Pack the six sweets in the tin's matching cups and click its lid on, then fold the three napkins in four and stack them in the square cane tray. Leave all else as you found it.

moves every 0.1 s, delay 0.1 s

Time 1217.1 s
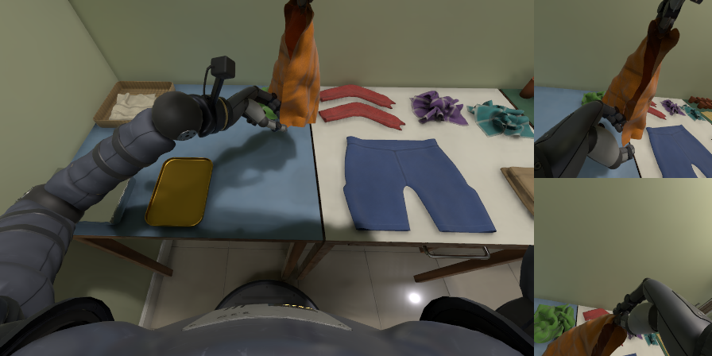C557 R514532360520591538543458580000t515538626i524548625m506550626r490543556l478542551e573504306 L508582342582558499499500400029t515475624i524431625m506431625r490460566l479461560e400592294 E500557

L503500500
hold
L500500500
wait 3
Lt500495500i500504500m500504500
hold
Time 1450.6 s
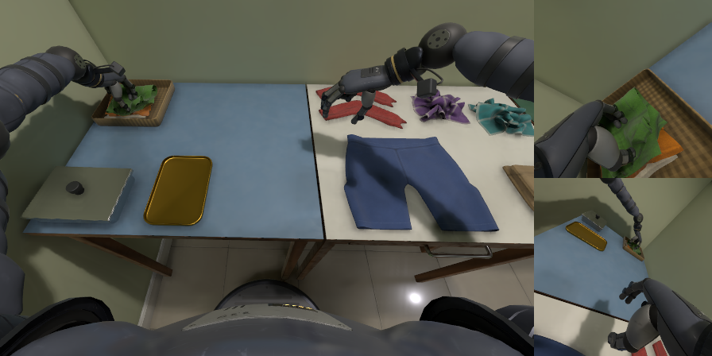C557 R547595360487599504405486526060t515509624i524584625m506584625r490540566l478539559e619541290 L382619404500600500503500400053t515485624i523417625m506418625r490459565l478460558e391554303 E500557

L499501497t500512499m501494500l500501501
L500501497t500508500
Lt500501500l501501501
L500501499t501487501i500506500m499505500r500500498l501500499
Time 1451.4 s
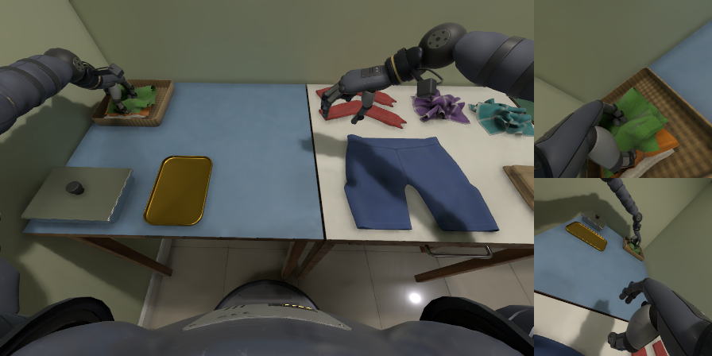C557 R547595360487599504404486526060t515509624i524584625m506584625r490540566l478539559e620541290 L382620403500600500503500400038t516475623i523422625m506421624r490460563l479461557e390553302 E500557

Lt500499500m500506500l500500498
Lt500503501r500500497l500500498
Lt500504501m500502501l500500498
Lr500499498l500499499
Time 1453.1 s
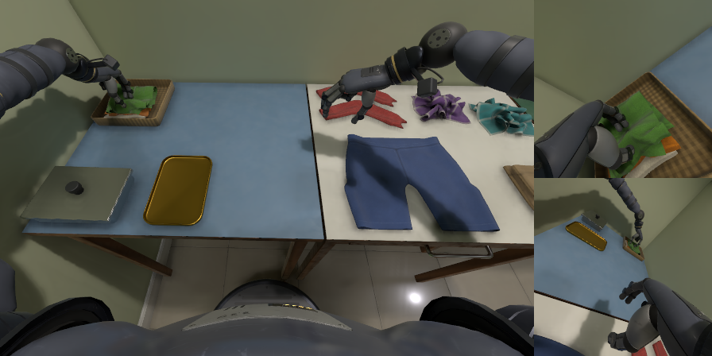C557 R547595360487599504404486526060t515509624i524584625m506584625r490540566l478539559e620541289 L382612403500600500503500400032t515476624i523430626m506429625r490459565l479461558e389548301 E500557

L501476498500499500500t500514500i500486500m500486500
L501477498t500512500
L502477498r500501500
L502478498
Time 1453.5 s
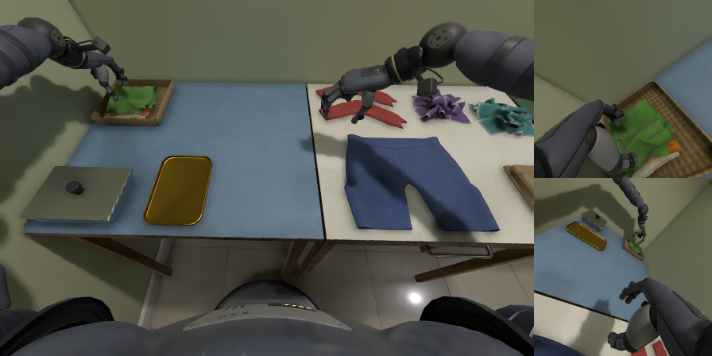C557 R547595360487599504404486526060t515509624i524584625m506584625r490540566l478539559e620541289 L383602402500600500504500400058t515490624i523416626m506416625r490459566l478461560e387543299 E500557

L501481498500499500500
L501486499
L500491499
L500495500
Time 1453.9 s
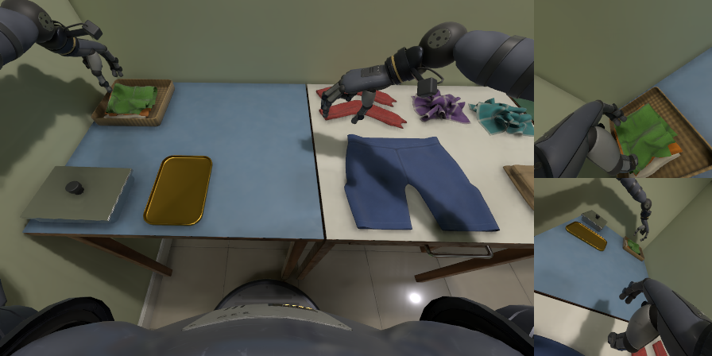C557 R547595360487599504404486526060t515509624i524584625m506584625r490540566l478539559e620541289 L383595401500600500505500400060t515491624i523416626m506416625r490460566l478461560e386540298 E500557

hold
L501499500
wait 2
Lt501500500i500498500
Lt521492501i501486498m500493501r500500502
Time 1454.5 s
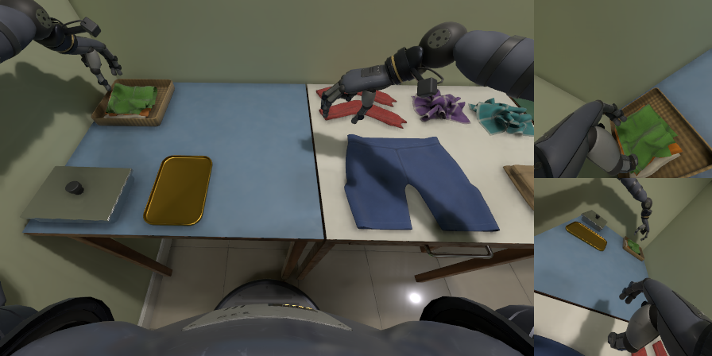C557 R547595360487599504404486526060t515509624i524584625m506584625r490540566l478539559e620541289 L383595401500600500505500400060t515491624i523416626m506416625r490460566l478461560e386539298 E500557

Lt546466492i502469493m500474500r499497523l501502508
Lt554442475i502456483m499450491r495465552l495487535
Lt533427458i502457476m498447483r493413541l484448542
Lt495432455i501475483m498463482r493402511l478421519
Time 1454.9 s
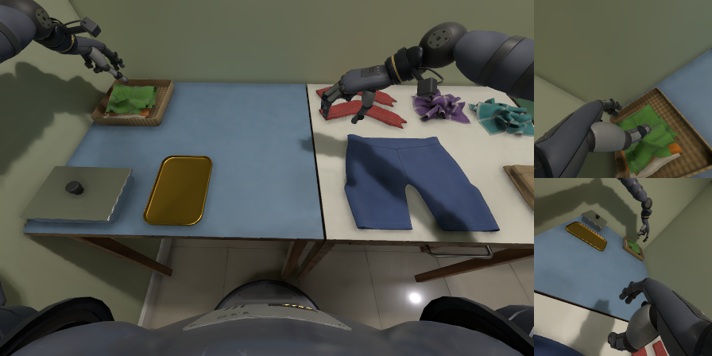C557 R547595360487599504404486526060t515509624i524584625m506584625r490540566l478539559e620541289 L383595401500600500505500400054t574439603i526371611m505368619r486428618l475449595e386539298 E500557

Lt483457470i501489490r497432485l483432494
Lt485482488i500495494m500491491l495462481
Lt493495498i500495495m500493493r500492492l501490492
L500501500r500494493l502495495e501497500
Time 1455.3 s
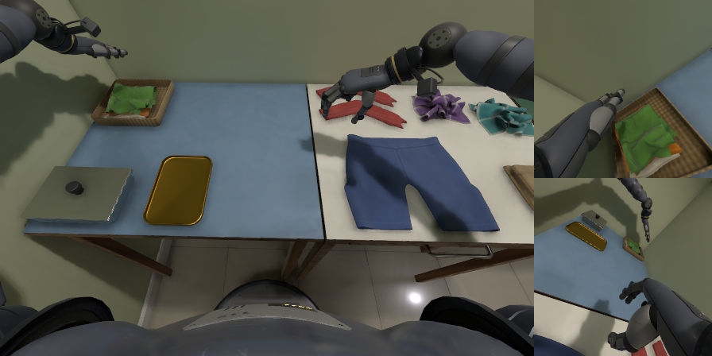C557 R547595360487599504404486526060t515509624i524584625m506584625r490540566l478539559e620541289 L383595401500600500505500400029t558397574i526358598m504349604r483360603l459380588e386539298 E500557

L500503499501499500500
L500506499502499500500t501500500
L499512498503498500500t500501500
L498517498504497500500t499500500
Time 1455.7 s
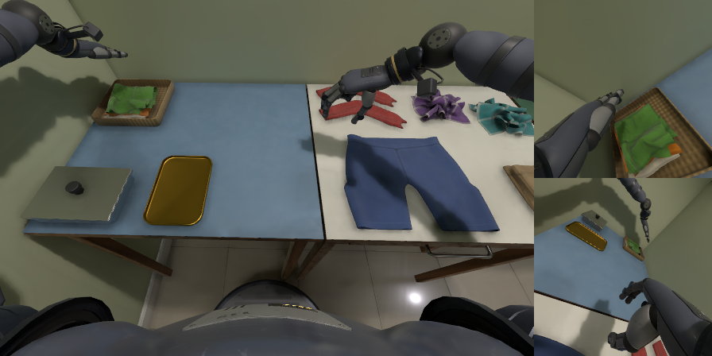C557 R547595360487599504404486526060t515509624i524584625m506584625r490540566l478539559e620541289 L383598401500600503506503400030t558397574i526356597m504347602r483356597l460377585e384540297 E500557

L497520498506496501500t499500500
L498522498507495501500t499499500
L499523497506495501500t498499500
L500523497506496501500
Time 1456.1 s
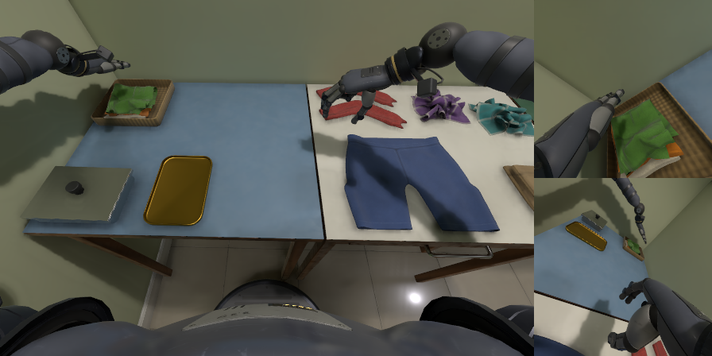C557 R547595360487599504404486526060t515509624i524584625m506584625r490540566l478539559e620541290 L382608400498599512513512402030t556396574i526356597m504347602r483355597l460377585e381542294 E500557

L500523498505497500500t501500500
L499523498503498500500t501500500
L499523499
L500522500t499500500
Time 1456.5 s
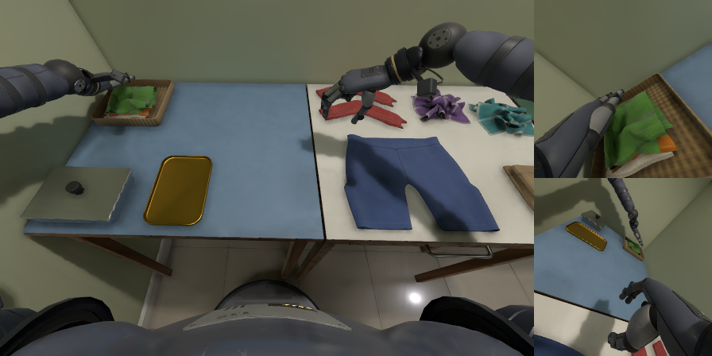C557 R547595360487599504404486526060t515509624i524584625m506584625r490540566l478539559e620541289 L382618400497599517516517403030t557396574i526356597m504347602r483355597l460377585e381546294 E500557

L500523500
L500522500
L500518500
L500513500
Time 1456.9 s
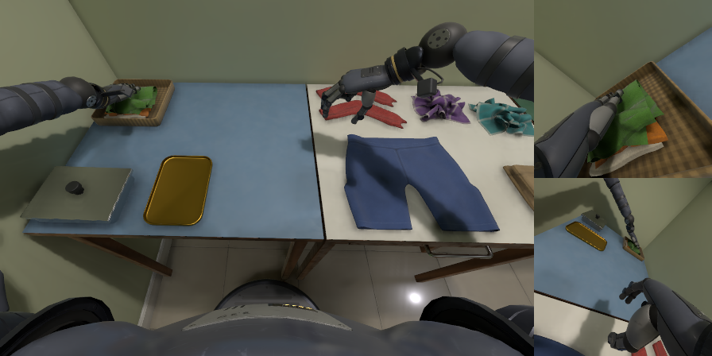C557 R547595360487599504404486526060t515509624i524584625m506584625r490540566l478539559e620541289 L382627400497599517516517403030t556396574i526356597m504347602r483355597l460377585e383551295 E500557

L500508499
L500505500
hold
hold
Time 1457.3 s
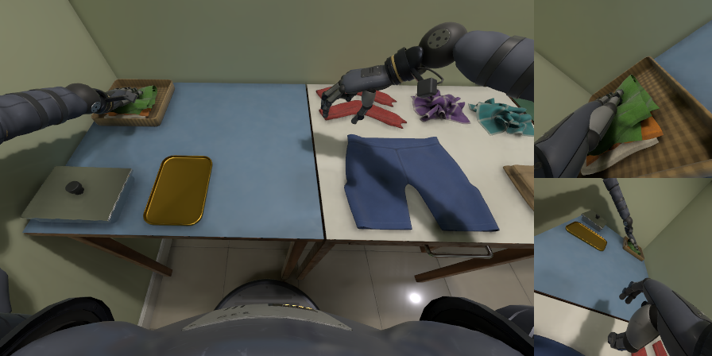C557 R547595360487599504404486526060t515509624i524584625m506584625r490540566l478539559e620541290 L382630400497598517516517403030t556396574i526356597m504346602r483355597l460377585e383552296 E500557

hold
Lr499500501
Lm500501501
L500495499
L500487499
L504480500
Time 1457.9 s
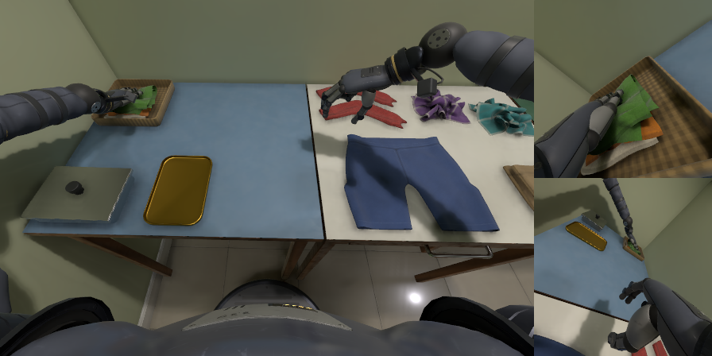C557 R547595360487599504404486526060t515509624i524584625m506584625r490540566l478539559e620541289 L382628400497599517516517403030t556396574i526356597m504347602r482355597l460377585e383551295 E500557

L509475500
L516479500
L522486501m500500499r501500500
L524496502e504495503
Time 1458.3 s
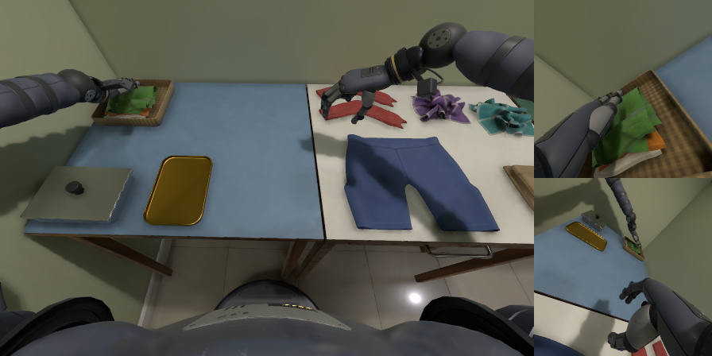C557 R547595360487599504404486526060t515509624i524584625m506584625r490540566l478539559e620541290 L387619400497599517516517403030t556396574i526356597m504347602r482355598l460377585e382547294 E500557

L522504501e506496506
L516513500
L509520500
L504523500
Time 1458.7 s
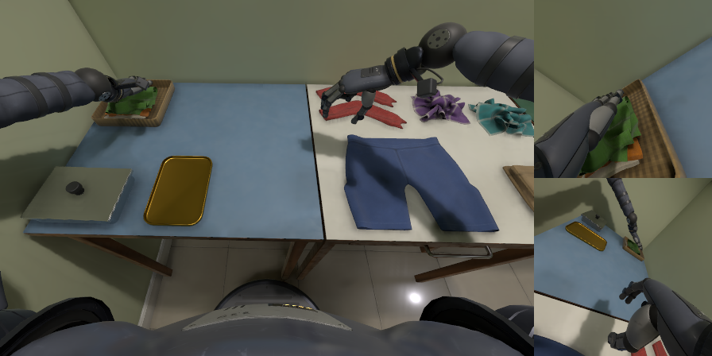C557 R547595360487599504404486526060t515509624i524584625m506584625r490540566l478539559e619541290 L395623400497599517516517403030t556396574i526356597m504347602r483355598l460377585e384548297 E500557

L501521500
L500514500
Lm500500501
hold
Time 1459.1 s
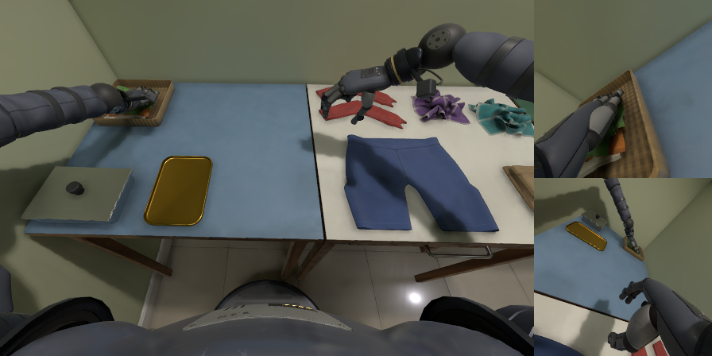C557 R547595360487599504404486526060t515509624i524584625m506584625r490540566l478539559e620541289 L396630400497599517516517403030t556396574i526356597m504346601r483355598l460377585e386552298 E500557

hold
L499503500
L499504500
L500503499
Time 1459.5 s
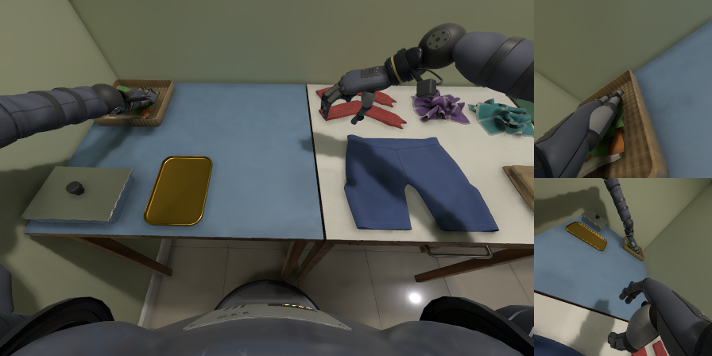C557 R547595360487599504404486526060t515509624i524584625m506584625r490540566l478539559e620541290 L396631400497598517516517403030t556396574i526356597m504346601r483355597l460377585e386552298 E500557

L500500499
L500492498i500500499r499501500
L500483497i501500499m500502502
L500474490497501499500i500500499m500501501
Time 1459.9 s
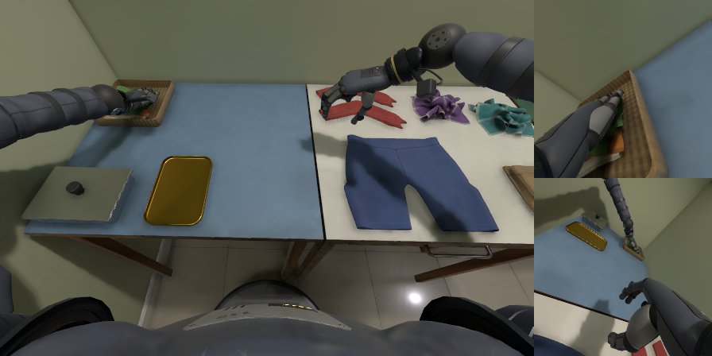C557 R547595360487599504404486526060t515509624i524584625m506584625r490540566l478539559e620541289 L396629400497599517516517403030t556396574i526357598m504346602r482356598l460377585e384551297 E500557

L499469481494501499500i500501500e487476485
L499472473492502499500i500501500m500499499e485476481
L500478467491503498500i500501500
L501488466491503498500i501496495
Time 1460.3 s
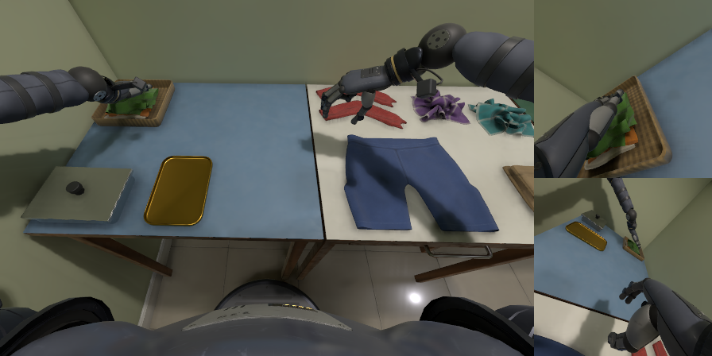C557 R547595360487599504404486526060t515509624i524584625m506584625r490540566l478539559e619541290 L396617390499600508514508401027t556396574i526361603m504347602r482356597l460377585e377541289 E500557

L500497469491502499500
L499507478492502499500
L500516487494502499500i500496495
L500523493
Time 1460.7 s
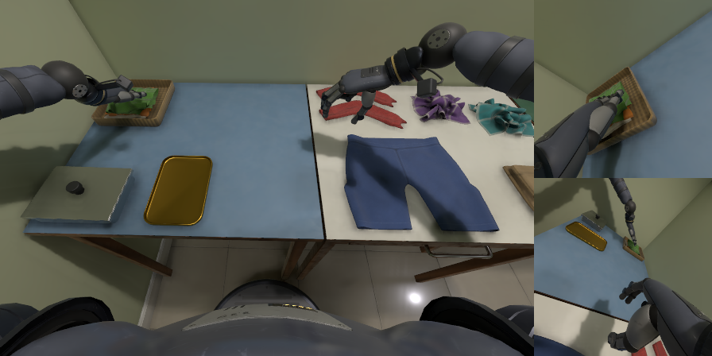C557 R547595360487599504404486526060t515509624i524584625m506584625r490540566l478539559e620541290 L396617378501600496511496401028t556396574i527360601m504346602r482356597l460377585e374541284 E500557

L500523498
L500514499i500501500
Li500497496
L500493499e500494499
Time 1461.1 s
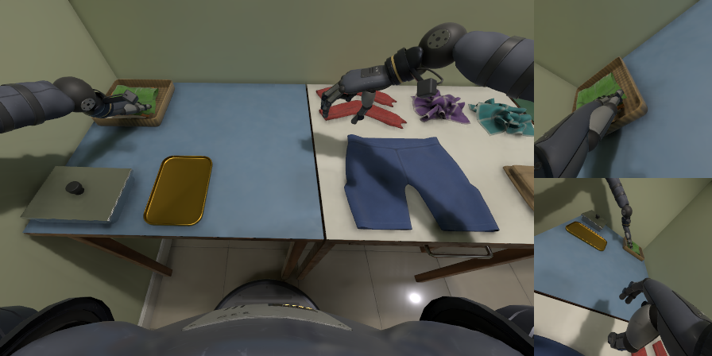C557 R547595360487599504404486526060t515509624i524584625m506584625r490540566l478539559e620541289 L396624377501600495510495401028t556396574i526361602m504345601r482355597l460377585e374544284 E500557

L499485500i501495494m500502502r500500501
L494479502
L488477502i501497496
L482481503i500501500m500499499
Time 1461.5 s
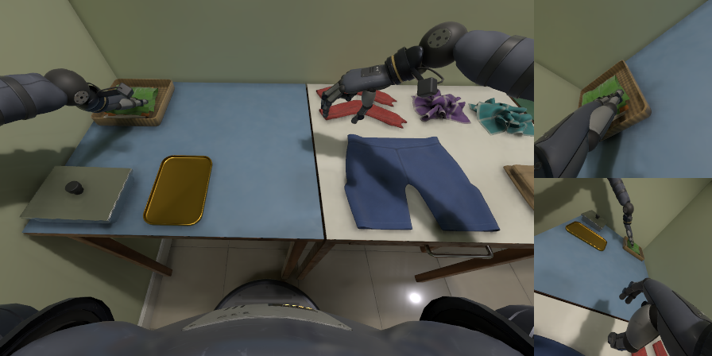C557 R547595360487599504405486526060t515509624i524584625m506584625r490540566l478539559e620541289 L394617377501600495510495401029t556396574i527358599m504347603r482355597l460377585e373540282 E500557

L477490504m500499499
L476498505i500501500
L478505505i500496494
L484513503
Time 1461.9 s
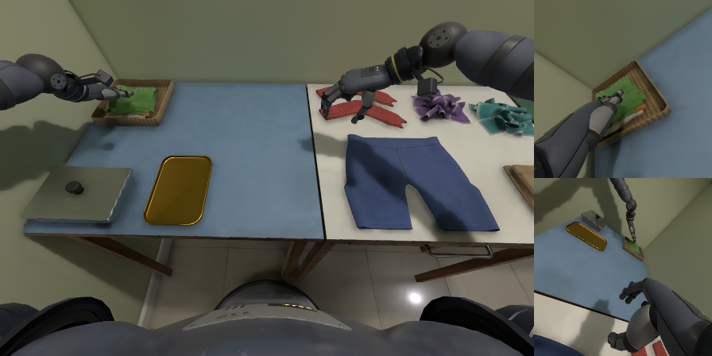C557 R547595360487599504404486526060t515509624i524584625m506584625r490540566l478539559e620541289 L384613379501600495510495401027t556396574i526362603m504347602r482355598l460377585e373542282 E500557

L491519501e503504506
L496522500e503505506
L499521500
L500514500
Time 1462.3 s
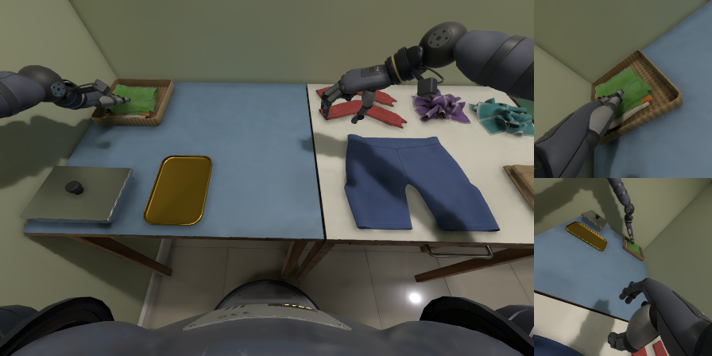C557 R547595360487599504404486526060t515509624i524584625m506584625r490540566l478539559e620541289 L381622379501600494510494401028t556396574i526359601m504347602r482355598l460377585e374545284 E500557

Li500501500
Li501497496
Li501500499
Li501495493m500501501
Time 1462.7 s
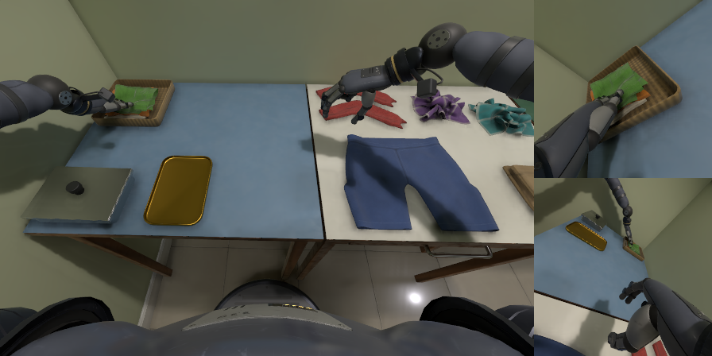C557 R547595360487599504405486526060t515509624i524584625m506584625r490540566l478539559e619541290 L381624380501600495510495401028t556396574i526360601m504346601r482355597l460377585e374545284 E500557

Li501495492
Li501495491
Li501498495
Li500500499
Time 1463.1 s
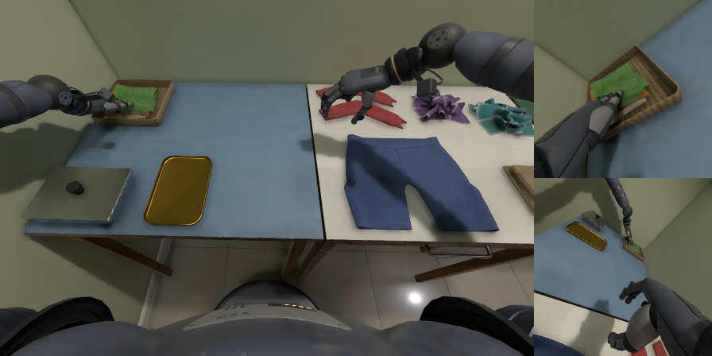C557 R547595360487599504404486526060t515509624i524584625m506584625r490540566l478539559e620541290 L381624380501600495510495401030t556396574i527355595m504346601r482355597l460377585e374545284 E500557

L500499500i500501502r500501501
L500497500i499502504
L500492500i500501502
L500486500m500501501
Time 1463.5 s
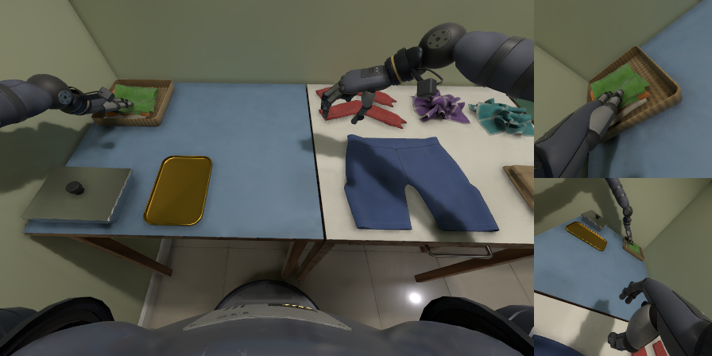C557 R547595360487599504404486526060t515509624i524584625m506584625r490540566l478539559e620541289 L381623380501600495510495401030t556396574i527357597m504347602r482356598l460377585e374545284 E500557

L501481501m500500501
L502478504500498500500m500499500r500499499
L504478507501495501500
L507480511502492501500m500499499
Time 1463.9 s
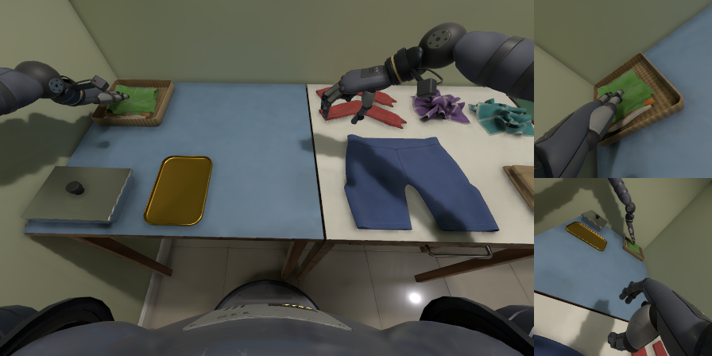C557 R547595360487599504404486526060t515509624i524584625m506584625r490540566l478539559e620541290 L381615381501600495513495401030t556396574i527357597m504346602r482355597l460377585e374542283 E500557

L508481513502490500500m500499498e508487509
L508481514502490500500
L506483512502491501500m500499498
L505486509501493501500m500499498
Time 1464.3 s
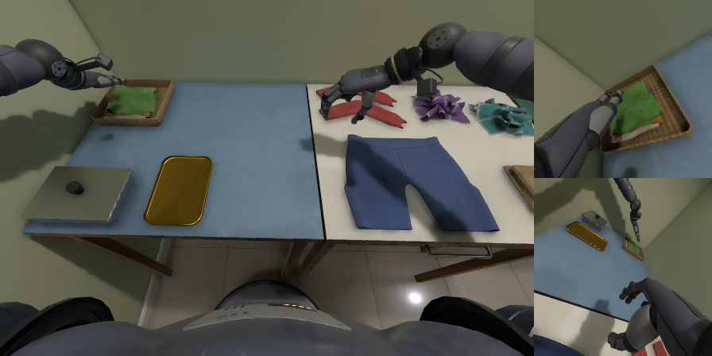C557 R547595360487599504404486526060t515509624i524584625m506584625r490540566l478539559e619541289 L384606387501600498527498404029t556396574i527357597m504348604r482355597l460377585e377537287 E500557

L504490507501495500500m500499498
L503494505501497500500m500498497
L502497502
Lm500497496
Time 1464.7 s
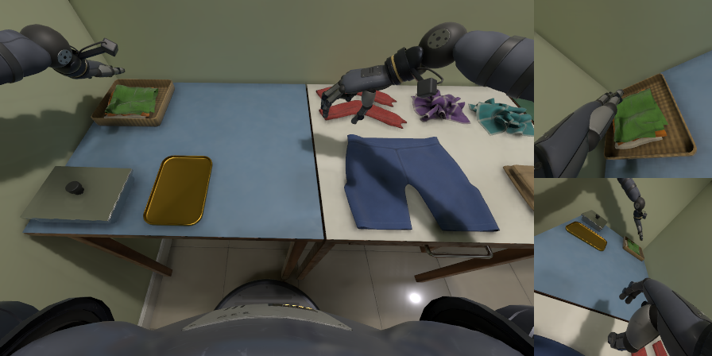C557 R547595360487599504404486526060t515509624i524584625m506584625r490540566l478539559e620541289 L386602390500600500533500406028t556396574i527357597m504349606r482355597l460377585e379536289 E500557

hold
hold
L500501502500498500500
L501502504500496500500
L502504507501494499500
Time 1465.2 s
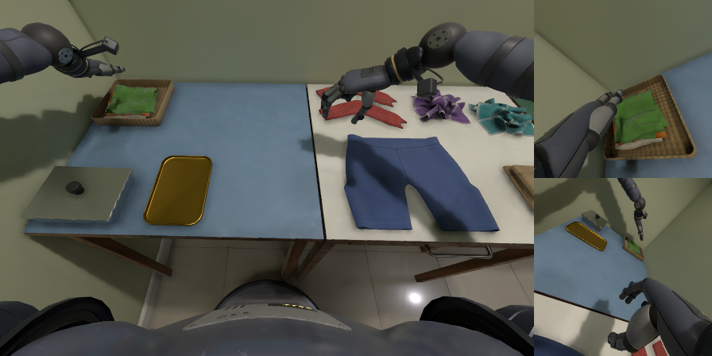C557 R547595360487599504404486526060t515509624i524584625m506584625r490540566l478539559e620541290 L386602390500600500535500406028t556396574i527357597m504349606r482355597l460377585e380536291 E500557

L503506510501492498500
L504508513501489498500
L505509514502487498500
L505509515502487498500
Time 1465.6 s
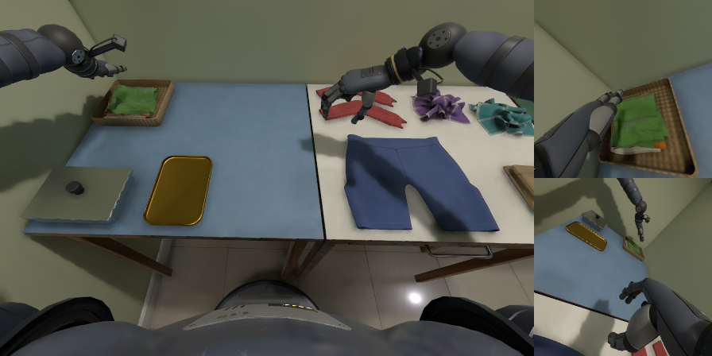C557 R547595360487599504404486526060t515509624i524584625m506584625r490540566l478539559e620541289 L388606395503600502548500413028t556396574i527357597m504349606r482355597l460377585e385537296 E500557

L504508515502487498500
L505508514502487498500
L505509513502488498500
L504510512502488498500
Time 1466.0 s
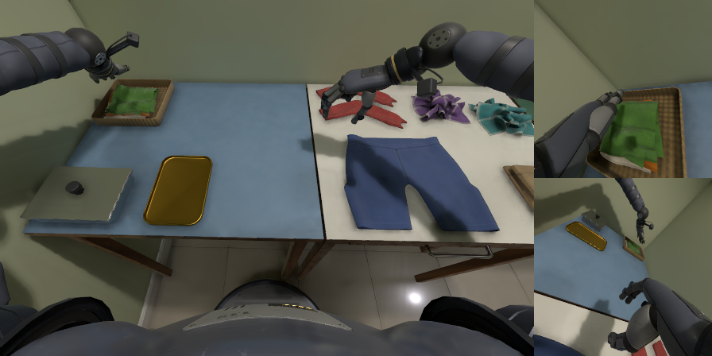C557 R547595360487599504404486526060t515509624i524584625m506584625r490540566l478539559e620541289 L390609402506600505565500424028t556396574i527357597m504349606r482355597l460377585e392541304 E500557

L504513512501488498500
L504520513501489498500e524514516
L504527513502492499500e524518515
L503526510502494499500
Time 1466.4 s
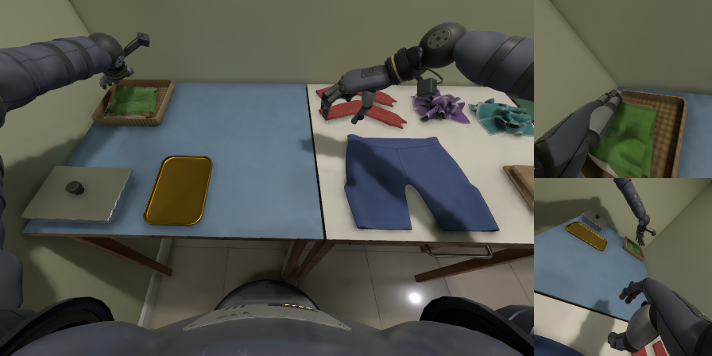C557 R547595360487599504404486526060t515509624i524584625m506584625r490540566l478539559e620541289 L392617407508599509577499436028t556396574i527357597m504349606r482355597l460377585e402547310 E500557

L502521506502495499500
L501513504501496500500
L501508502500498500500
L501505500500499500500m499497495r500501501
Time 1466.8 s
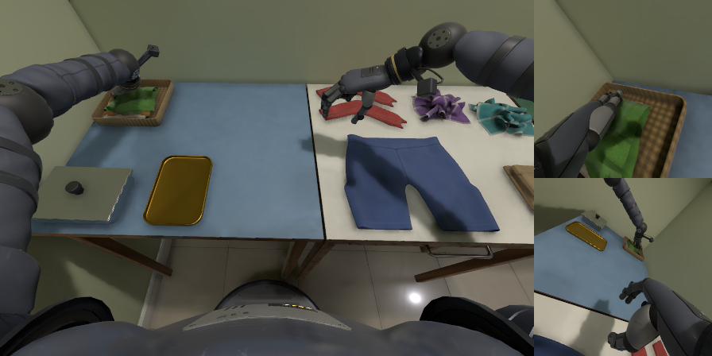C557 R547595360487599504404486526060t515509624i524584625m506584625r490540566l478539559e620541290 L393625411508599511581500442029t556396574i527357597m505349605r482354597l460377585e408553313 E500557

Lm499496495
Lm499496495
Lm499497495
Lm499497494
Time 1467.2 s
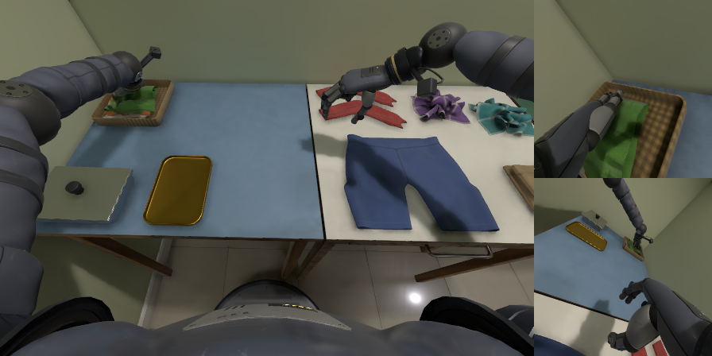C557 R547595360487599504404486526060t515509624i524584625m506584625r490540566l478539559e620541289 L393626410507599511581501442030t556396574i527357597m505346601r482354596l460377585e408553313 E500557

Lm499497494r500502502
Lm499497493
Lm499496492
L500498500m499497493r500502502
L500491500m500502502
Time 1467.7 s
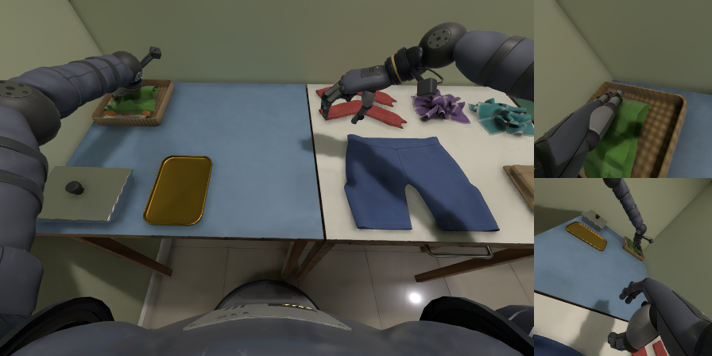C557 R547595360487599504404486526060t515509624i524584625m506584625r490540566l478539559e620541289 L393626410507599511581501442032t556396574i527357597m504343595r483355597l460377585e408553313 E500557

L500483498m501506509
L499477493r500500501
L500477486m500503504r500499499
L500482477m500500501
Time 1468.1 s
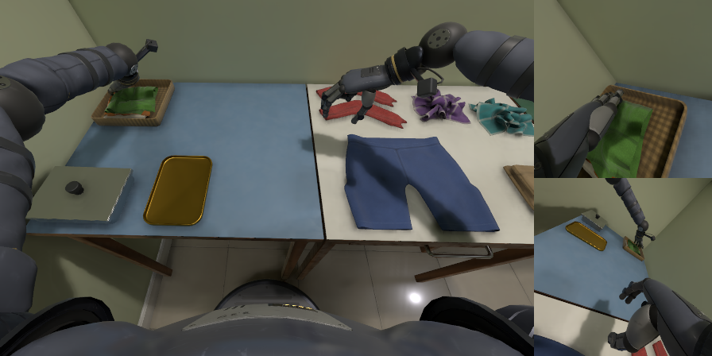C557 R547595360487599504404486526060t515509624i524584625m506584625r490540566l478539559e619541289 L393618408508599511582500442029t556396574i527357597m504347602r483356598l460377585e401546310 E500557

L501489471
L501498469
L501506472
L501515480
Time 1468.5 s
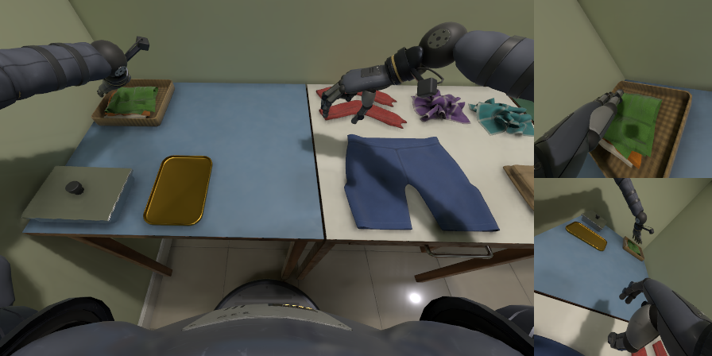C557 R547595360487599504404486526060t515509624i524584625m506584625r490540566l478539559e620541290 L393615396508599512582501442030t556396574i527357597m504347602r483355597l460377585e389540301 E500557

L500522489
L500525495
L500521498
L500511499
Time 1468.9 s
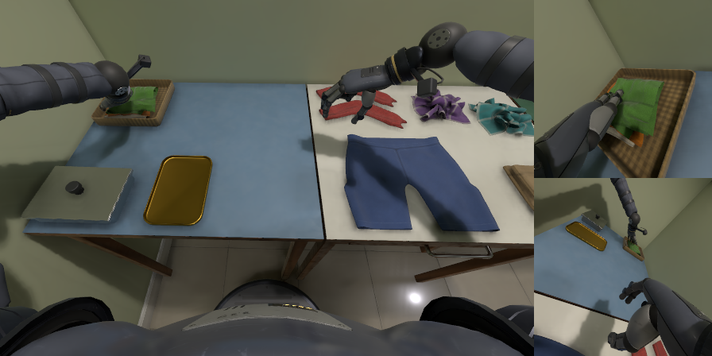C557 R547595360487599504404486526060t515509624i524584625m506584625r490540566l478539559e620541289 L393624391508599511581500442030t556396574i527357597m504346602r483355597l460377585e388544300 E500557

hold
hold
Lm500502502
hold
Lm499503503
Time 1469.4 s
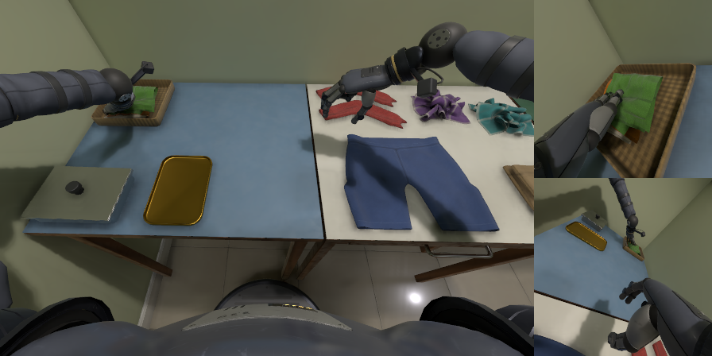C557 R547595360487599504404486526060t515509624i524584625m506584625r490540566l478539559e619541290 L393625391507599512581501442030t556396574i527357597m505345600r483355597l460377585e388544301 E500557

L500500500
L500496500m499503504
L500490500
L500480499
L502474497500501499500m500501501
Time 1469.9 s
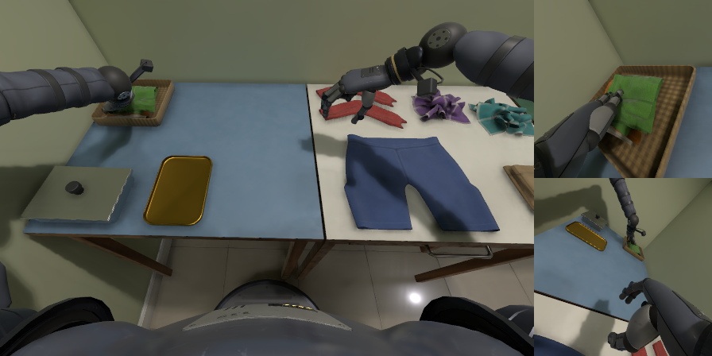C557 R547595360487599504404486526060t515509624i524584625m506584625r490540566l478539559e620541289 L393622391507599511581500442029t556396574i527357597m504348603r483355597l460377585e387542299 E500557

L505476494499506501500m500499499
L508480491498511502500m500498498
L510480488498513502500
L510479486497514503500
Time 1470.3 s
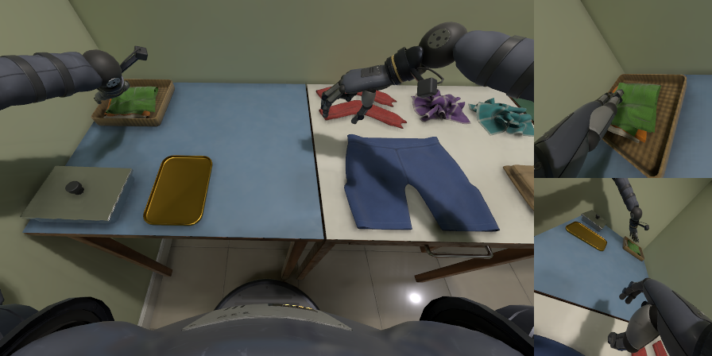C557 R547595360487599504404486526060t515509624i524584625m506584625r490540566l478539559e620541289 L396612388507599509574501433030t556396574i527357597m504347602r483355597l460377585e383537294 E500557

L511479486497515503500e491485486
L512479486497515503500e491488486
L511479486497514503500m500500499e491491486
L510480486497514503500e492492487
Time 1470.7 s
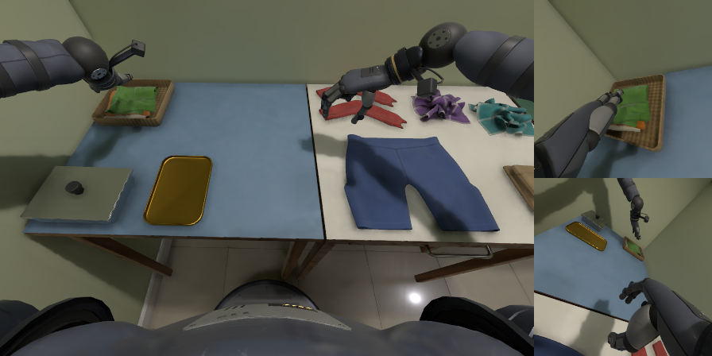C557 R547595360487599504404486526060t515509624i524584625m506584625r490540566l478539559e619541289 L401603381503600503557501418030t556396574i527357597m504346602r483355597l460377585e378532288 E500557

L509483488498512502500m501500500e494494490
L507487491499509501500e495495491
L505492495499505501500
L503496497499503500500
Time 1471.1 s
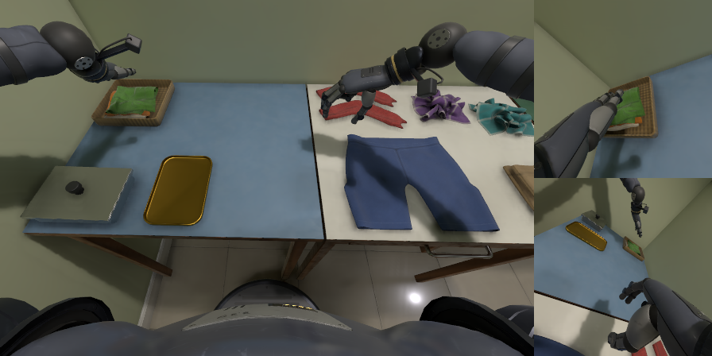C557 R547595360487599504404486526060t515509624i524584625m506584625r490540566l478539559e620541290 L404596377500600501543501410030t556396574i527357597m505346602r483355597l460377585e376530284 E500557

L501498499
hold
hold
hold
